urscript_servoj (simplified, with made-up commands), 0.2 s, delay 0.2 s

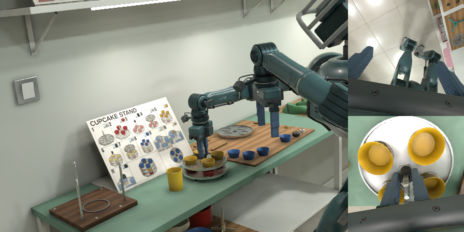R joints 77 24 -78 75 -103 94 -106, 546 -129 86, -1 0 -100, -43 -90 1, 20. L joints 126 68 -93 126 -61 106 -104, 311 268 302, 0 0 -100, 26 -97 0, 110. Torso joints 384. Base. Camera 366 1520 689, 16 -95 -26, -98 -14 -10
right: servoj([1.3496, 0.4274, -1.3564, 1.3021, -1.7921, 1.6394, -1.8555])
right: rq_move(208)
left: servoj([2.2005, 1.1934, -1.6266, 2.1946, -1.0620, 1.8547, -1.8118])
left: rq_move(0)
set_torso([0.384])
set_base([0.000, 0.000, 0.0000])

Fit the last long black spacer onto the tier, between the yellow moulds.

right: rq_move(173)
set_base([0.000, 0.000, -0.0001])
